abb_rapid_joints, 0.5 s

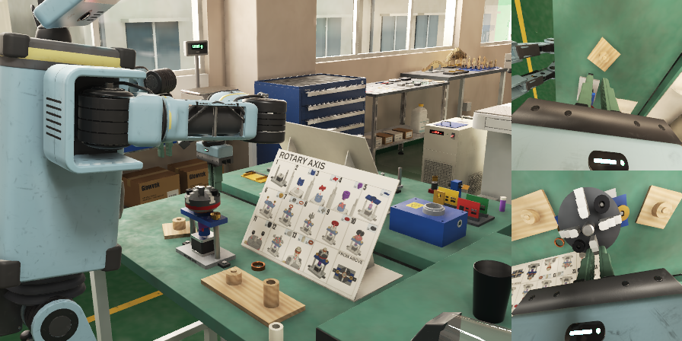R joints 93 13 -93 93 83 -87 83, 420 -3 192, -1 -2 -100, 4 100 -2, 10. L joints 82 45 -70 120 83 -102 -20, 383 195 258, 0 0 -100, 100 -2 0, 15. Torso joints 508. Base. Camera -389 -1135 643, 62 73 -28, 76 -65 -2
T_ROB_R: MoveAbsJ [92.5,12.7,-93.1,92.5,83.0,-86.9,82.8], vmax, fine, tool0;
T_ROB_R: g_MoveTo 10.3;
T_ROB_L: MoveAbsJ [82.4,45.5,-70.0,119.6,82.8,-102.4,-19.9], vmax, fine, tool0;
T_ROB_L: g_MoveTo 15.3;
Set_torso [508.3];
Set_base [0.0,0.0,0.0];

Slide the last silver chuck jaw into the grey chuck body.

T_ROB_R: MoveAbsJ [92.4,13.1,-93.0,94.1,82.7,-86.6,83.9], vmax, fine, tool0;
T_ROB_R: g_MoveTo 0.3;
T_ROB_L: MoveAbsJ [82.5,45.5,-70.0,119.8,82.8,-102.4,-19.8], vmax, fine, tool0;
Set_base [0.1,0.1,0.0];
